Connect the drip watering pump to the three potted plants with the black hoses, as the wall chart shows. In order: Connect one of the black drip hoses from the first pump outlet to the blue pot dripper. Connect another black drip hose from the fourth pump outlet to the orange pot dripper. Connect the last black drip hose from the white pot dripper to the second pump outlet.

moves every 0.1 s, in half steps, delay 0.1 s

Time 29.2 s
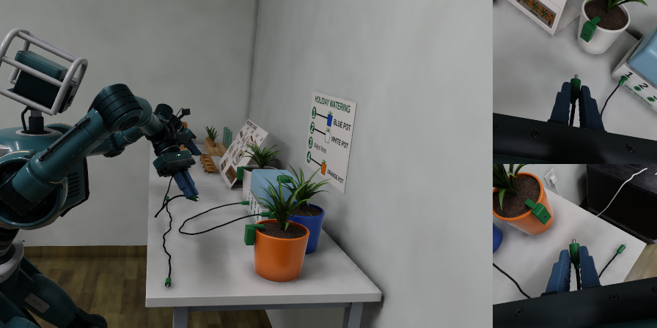C513 R473595550557574464449498414014e435533498 L461594682555569547564501423013e376595693

R519494494499468501500 L524512396500538500500
R519496494499468501500 L527522394500536500500
R517498495500468500500 L524536396499530501500
R517500495500468500500 L523546400499526501500
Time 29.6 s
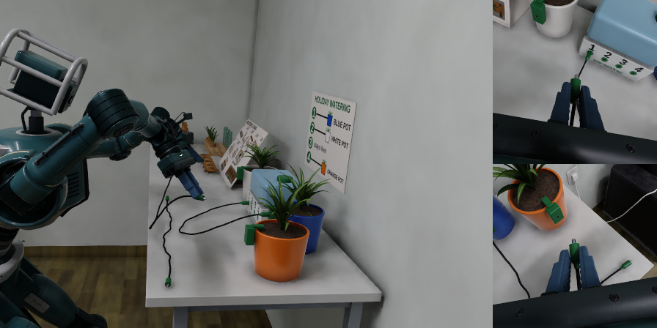C513 R478594549564574478470497405014e434535489 L466597660566569530540502408013e383597690

R519502494500468500500 L522558406500522500500
R519506494499470501500e495516456 L525566415500516500500
R517512492499470501500e493520454 L536574426500512500500
R517518489500468500500e495528453 L546576438500510500500
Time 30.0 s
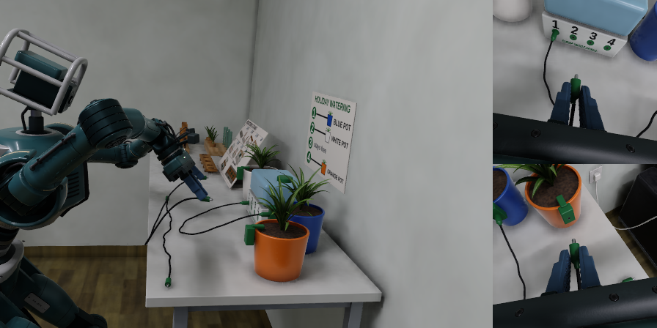C513 R481595547567574493493496400014e434539479 L471609640570569519525502403013e392604684

R520538484500468500500 L561574452500510500500
R521556481500470500500 L574570465
R525572485500478500500 L584566482499504499500
R529578490500486500500 L588558495
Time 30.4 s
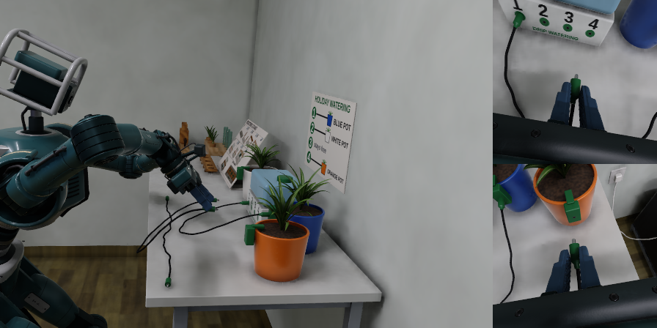C513 R485602544566574508516496401014e434546468 L483624629570569515519502402013e400611676

R528572496500492500500 L583548505
R526556498 L569538507
R514532501 L541522506
R504512502
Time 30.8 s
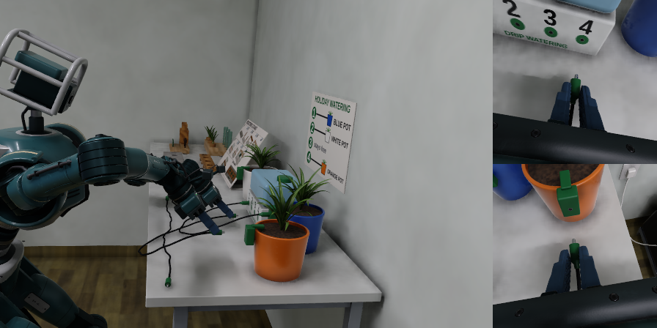C513 R491617543566574512523496403014e438555466 L500635628571569514517502402013e406615669

hold
hold
hold
hold
R500498500 L501498501
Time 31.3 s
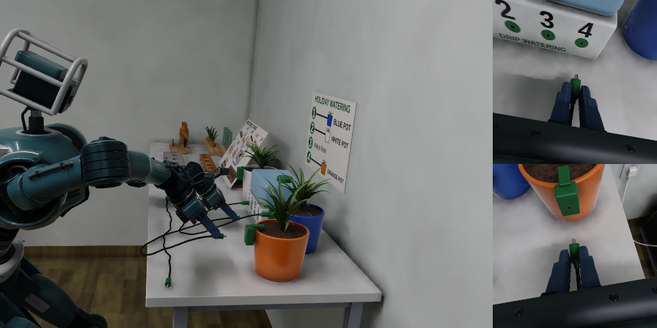C513 R492619543566574512523496403014e438556467 L502636629571569514517502402013e406615669

Re497490503
L500498500
R499498501
hold
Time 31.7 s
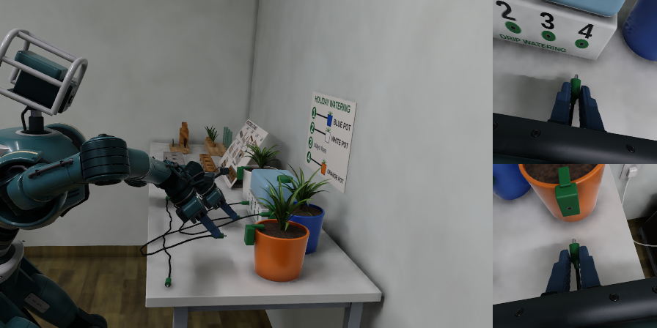C513 R492619543566574512523496403014e438554467 L502636629571569514517502402013e406615668

hold
hold
R525500504 L528500507
R549500509499500501500 L556500511
R555500509 L560500510500502500500
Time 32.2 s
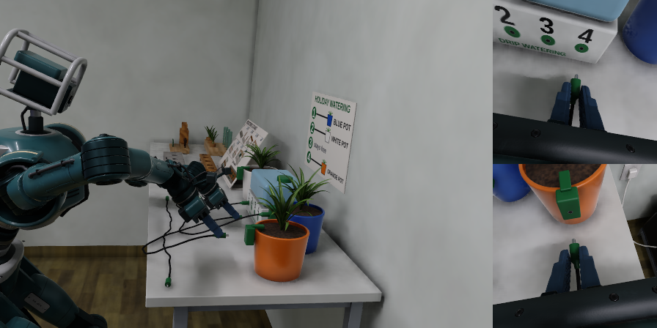C513 R495618544566574512523496403014e438554468 L506636630571569514517502402013e407615668

R544500509499498499500 L548500508500502500500
R524498505 L527498505
hold
hold
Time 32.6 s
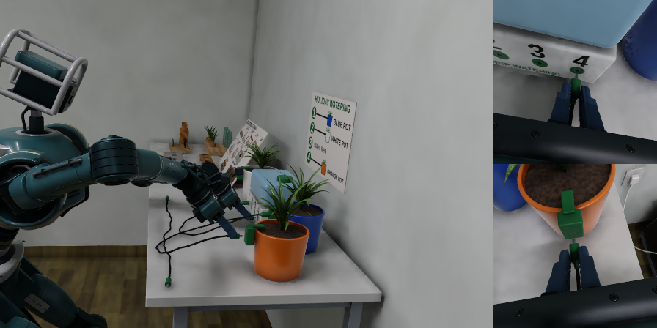C513 R503619545566575512524495403014e441555471 L514636631571569513517502401013e412613663

hold
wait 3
L499502499
hold
hold
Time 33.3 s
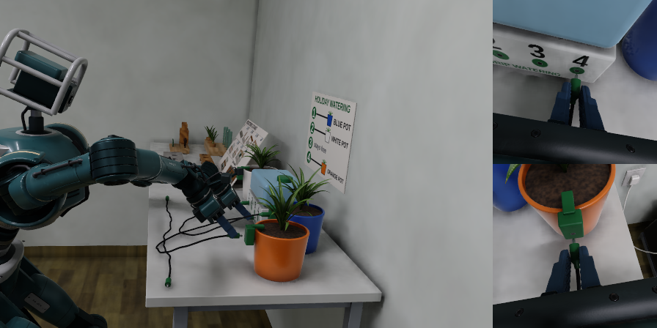C513 R503618545566574512524495403014e441555471 L514636631571569513517502401013e412613663

hold
R507502502 L507500502
R514502503501502501500 L511498503
R515502505 L514498503
R514500503 L514498503
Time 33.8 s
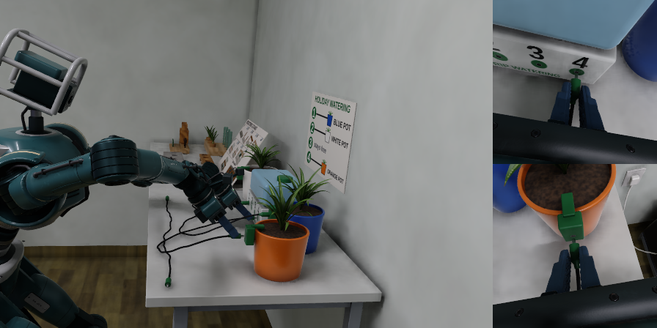C513 R504619545565575512523495403014e442555472 L515636632571569513517502401013e413613662

R515500502 L515500502
R517502504 L518500502
R518502505 L518500502
R518502505 L518500502
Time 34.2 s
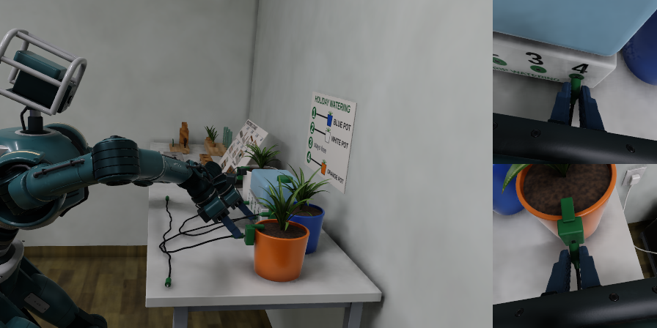C513 R506619546565575512523495403014e442556473 L517636632570570514517502401013e414612661

R518500505
R517500501
hold
hold
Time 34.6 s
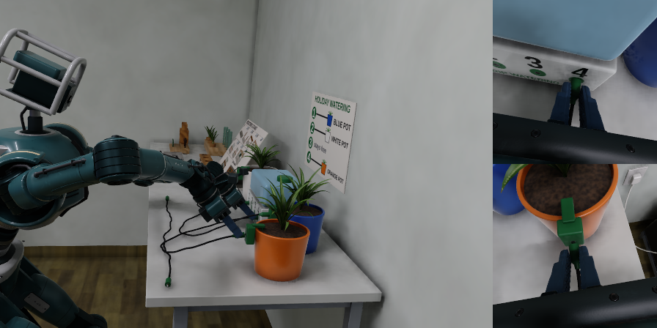C513 R506619546564576512523496403013e443556474 L518636632570570514517502402013e415612660

R508500500 L504500499
R503500500 L499500499
R501498501 L496500498
hold
hold
